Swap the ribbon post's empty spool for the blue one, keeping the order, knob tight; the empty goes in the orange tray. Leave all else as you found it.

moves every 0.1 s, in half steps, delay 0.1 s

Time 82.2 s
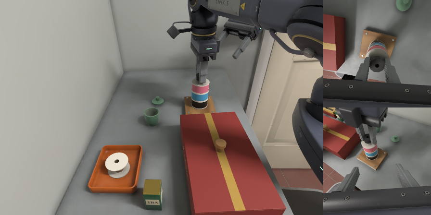C535 R546563413438567459445500583078e645481414 L524574391500600500512500599030e552517317

L502500498500566500500
hold
L502500498498504500500
hold
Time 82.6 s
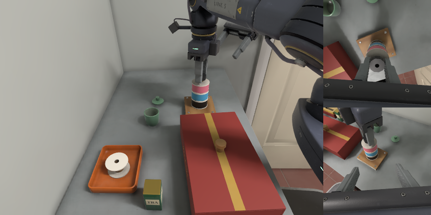C535 R546563413438567459445500583078e644481414 L524574390500600500550500587040e552519317

hold
L502498498500490500500
L502498498500452500500
L502498498500412500500
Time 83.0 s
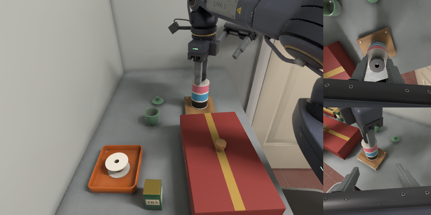C535 R546563413438567459445500583078e645481414 L524574390500600499543500590040e552518318

L502498498500394502500
L502496498500388502500e508490503
L502496498500388500500
L502498498500386500500
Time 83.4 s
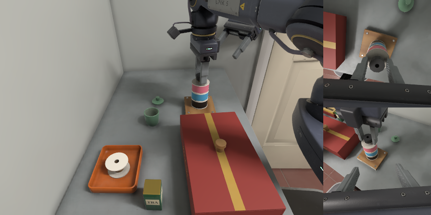C535 R546563413438567459445500583078e645481414 L524574390500600500467500594040e554516318

L502498500500388502500
L502498498500388502500
L502498498500386500500
L502498498500388500500
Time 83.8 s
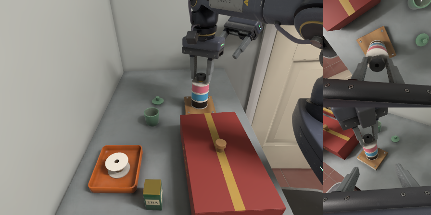C535 R546563413438567459445500583078e645481414 L524574390500600500407500538040e557512320

L502498498500390500500e509492505
L502498498500390500500
L502498498500386500500
L502498498500388502500
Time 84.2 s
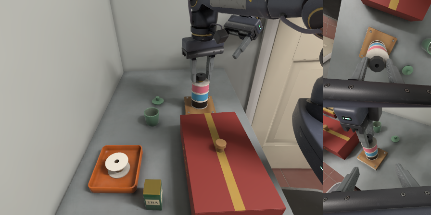C535 R546563413438567459445500583078e644481414 L524574391500600500410500457040e560510321

L502498498500388502500
L502498498500388500500
L502498498500386500500e511494509
L502498498500390500500
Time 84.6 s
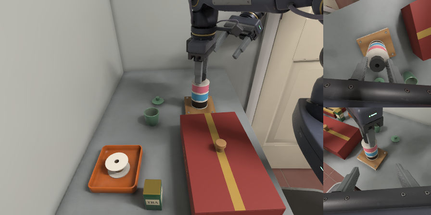C535 R546563413438567459445500583078e644481414 L524574391500600500472500404040e563507323

L502500498500388500500
L502498498500386502500
L502498498500388502500
L502498498500388500500
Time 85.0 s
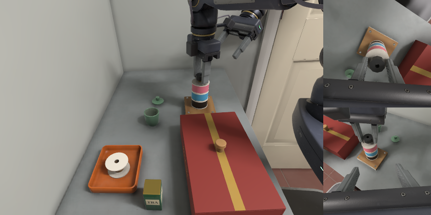C535 R546563413438567459445500583078e644481414 L524574390500600499543499410040e566506325

L502498498500388500500
L502498498500396500500
L502498498500432502500
Le498502498
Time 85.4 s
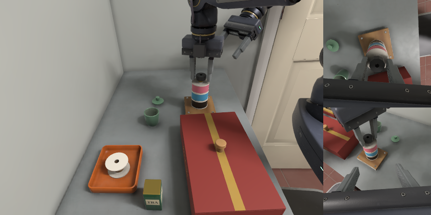C535 R546563413438567459445500583078e644481414 L524574390500600499597500475040e570504328

hold
L500498498502500500460
hold
hold
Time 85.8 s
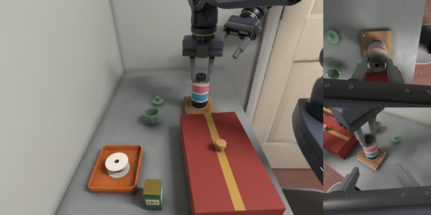C535 R546563413438567459445500583078e645481414 L524574391500600500598500480040e570504327

L502500498
hold
hold
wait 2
L502500498500546500500
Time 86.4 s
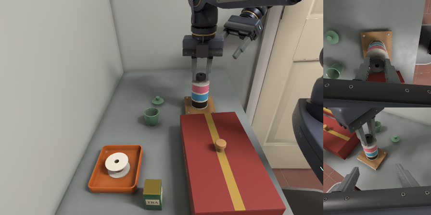C535 R546563413438567459445500583078e645481414 L524574391500600500598500480030e570504327

L502500498500590500500
L502500498500606500500
L502500498500608500500
L500500498500608500500
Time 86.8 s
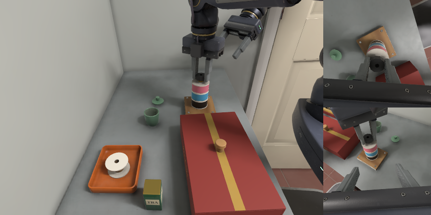C535 R546563413438567459445500583078e645481414 L524574391500600500575500434030e567505326

L500500498500610500500
L500500498500606500500
L500500498500608500500
L500500498500608500500
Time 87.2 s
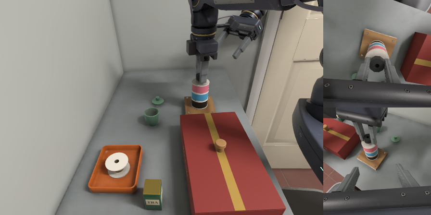C535 R546563413438567459445500583078e645481414 L524574390500600500504500400030e564507324

L500500498500608500500
L500500498500608500500e481514490
L500500498500608500500
L502500498500608500500
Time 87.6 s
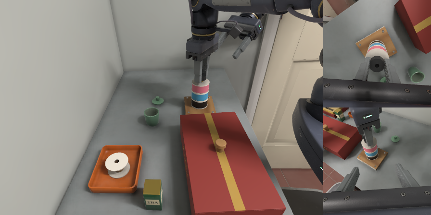C535 R546563413438567459445500583078e644481414 L524574390500600500431500428030e561509322

L502500498500606500500
L502500500500608500500
L502500500500608500500
L502500500500610500500
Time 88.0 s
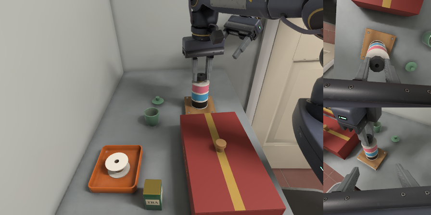C535 R546563413438567459445500583078e644481414 L524574390500600500401500511030e558512320

L502500500500606500500e483520494
L502500498500608498500
L502500498500610498500
L502500498500610500500
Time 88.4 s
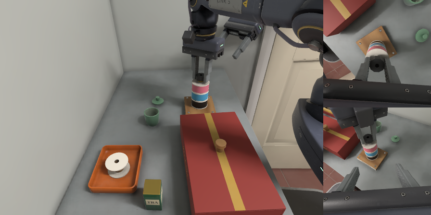C535 R546563413438567459445500583078e645481414 L524574390500600500438500579030e555515318

L502500498500608500500
L502500498500606498500
L502500498500608500500
L502500498500608500500
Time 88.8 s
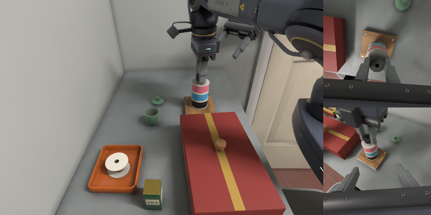C535 R546563413438567459445500583078e645481414 L524574391500600500514500599030e553517317

L502500498500602498510e488518499
L502500498500564500500
L502500498500524500500
hold
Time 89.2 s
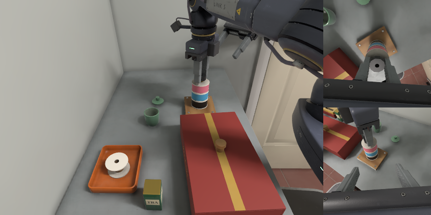C535 R546563413438567459445500583078e645481414 L524574391499600500566500575035e551519317

L502498498500492500500
L504498498500454500500
L504498498500414500500
L502498500500396500500
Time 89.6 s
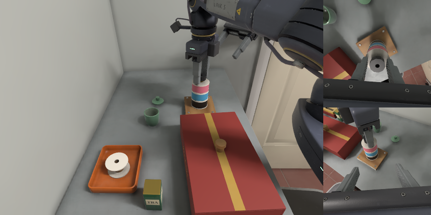C535 R546563413438567459445500583078e645481414 L524575390500600500556500583040e552519317

L500498498500390500500e507492505
L502498498500392500500
L502498498500392500500
L502498498500394502500
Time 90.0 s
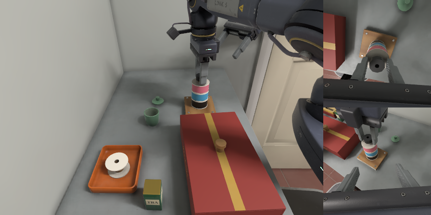C535 R546563413438567459445500583078e645481414 L524575391500600500470500595040e554515318

L502498498498392502500
L502498498500392500500e509492507
L502498498500392500500
L502498496500392500500
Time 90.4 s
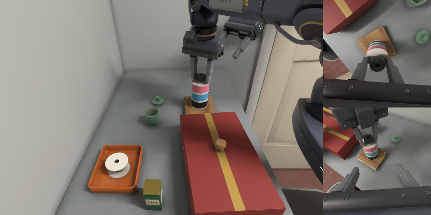C535 R546563413438567459445500583078e645481414 L524575391500600500415500553040e556513319

L502498498500394500500
L502498498500394500500
L500498500500390502500e509492507
L502498498500392502500
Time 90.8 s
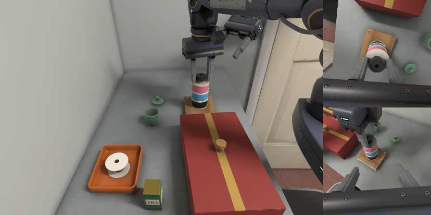C535 R546563413438567459445500583078e645481414 L524575391500600500406500466040e559510321

L502498496500392500500
L502498498500392500500
L502498500500392500500
L502498498500394500500
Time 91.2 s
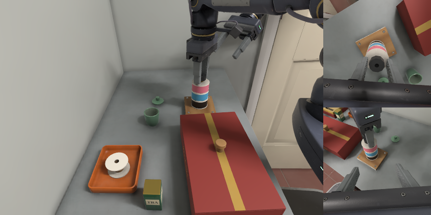C535 R546563413438567459445500583078e644481414 L524575391500600499460499408040e563508323

L502498498500392500500
L502498498500394502500
L502498498500392502500e513494507
L502498498500392500500
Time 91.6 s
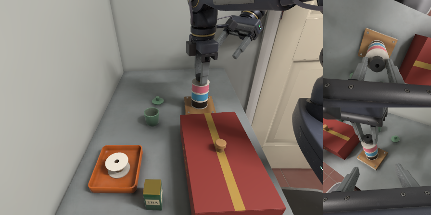C535 R546563413438567459445500583078e644481414 L524574391500600499538500408040e566506325

L502498498500394500500
L502498498500394502500
L502498498500394502500
L502498498500392500500
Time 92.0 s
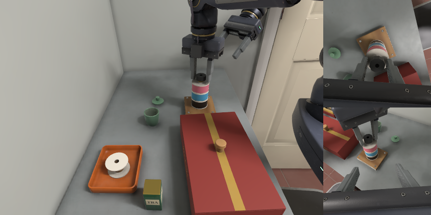C535 R546563413438567459445500583078e645481414 L524574391500600499589500454040e569505327

L502498500502400500500
L500500498500436500500
hold
L502498498
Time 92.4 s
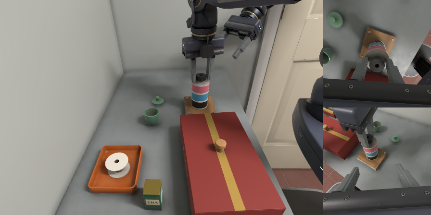C535 R546563413438567459445500583078e645481414 L524575391500600499598500521040e572504330

L502498498502500502460
L502498498
L502498498500500500500
hold
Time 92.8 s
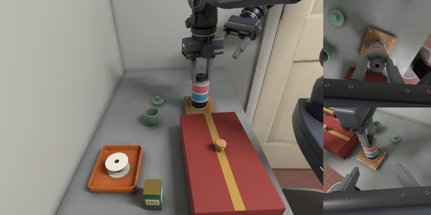C535 R546563413438567459445500583078e645481414 L524574391500600500598500522040e572504329

hold
hold
hold
hold
L502500498500546500500
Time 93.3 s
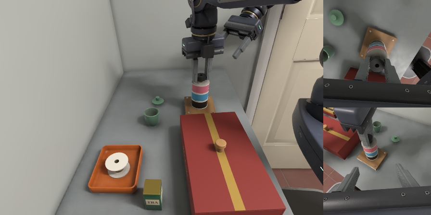C535 R546563413438567459445500583078e645481414 L524574391500600500598500522030e572504329

L502500498500590500500
L502500498500606500500e478508484
L502500498500608500500
L502500498500606500500
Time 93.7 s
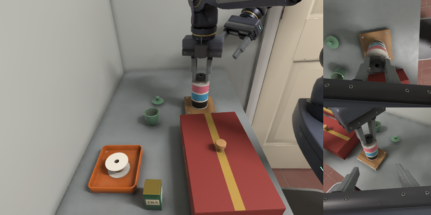C535 R546563413438567459445500583078e645481414 L524574391500600500592500460030e569504327

L502500498500608500500
L502500498500608500500
L502500498500610500500
L500500498500606500500
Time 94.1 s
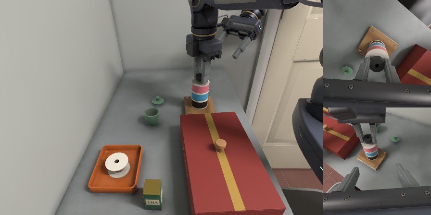C535 R546563413438567459445500583078e645481414 L524574391500600500524500403030e565506324

L500500498500608498500
L500500498500608500500
L502500498500606500500e481514490
L502500498500610500500
